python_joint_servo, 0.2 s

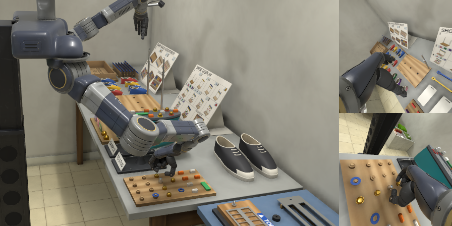R joints 47 64 -96 69 105 -90 -112, 411 -190 35, -4 4 -100, -68 73 6, 14, tips 17 27 106, 17 67 107, 6 44 74, -10 40 66, -21 39 60. L joints 56 100 -57 54 44 -104 53, 540 559 429, -1 0 -100, -34 -94 0, 96, tips 15 12 123, 21 -106 124, 4 -106 125, -13 -107 122, -28 -104 102. Torso joints 644. Base. Camera -42 -1451 753, 33 88 -33, 94 -33 6
right.servo_j([0.815, 1.110, -1.669, 1.207, 1.832, -1.565, -1.947])
right.gripper.move(0.014)
right.move_thumb(0.017, 0.027, 0.106)
right.move_index(0.017, 0.067, 0.107)
right.move_middle(0.006, 0.044, 0.074)
right.move_ring(-0.010, 0.040, 0.066)
right.move_little(-0.021, 0.039, 0.060)
left.servo_j([0.981, 1.746, -0.997, 0.948, 0.760, -1.809, 0.931])
left.gripper.move(0.096)
left.move_thumb(0.015, 0.012, 0.123)
left.move_index(0.021, -0.106, 0.124)
left.move_middle(0.004, -0.106, 0.125)
left.move_ring(-0.013, -0.107, 0.122)
left.move_little(-0.028, -0.104, 0.102)
torso.move(0.644)
base.move(0.000, 0.000, 0.000)

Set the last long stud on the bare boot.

right.servo_j([0.807, 1.090, -1.679, 1.178, 1.815, -1.547, -1.974])
right.move_thumb(0.017, 0.026, 0.106)
right.move_index(0.017, 0.067, 0.108)
left.servo_j([0.981, 1.746, -0.997, 0.949, 0.760, -1.810, 0.931])
